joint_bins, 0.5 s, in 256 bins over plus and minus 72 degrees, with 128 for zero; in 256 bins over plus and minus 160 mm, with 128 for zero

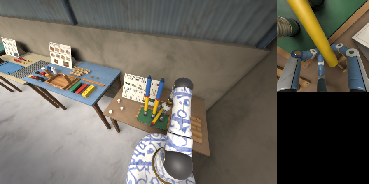R joints 13 64 -5 95 35 24 -43, 531 -98 38, 7 14 -99, 100 -7 6, 22, tips 0 -15 142, 30 15 147, -7 -4 142. Torso joints 576. Base. Camera 19 153 918, 66 2 -75, 2 -100 0

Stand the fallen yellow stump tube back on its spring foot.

126 131 122 117 126 148 133 12 129 126 129 128 127 128 128 131 129 128 128 128 128
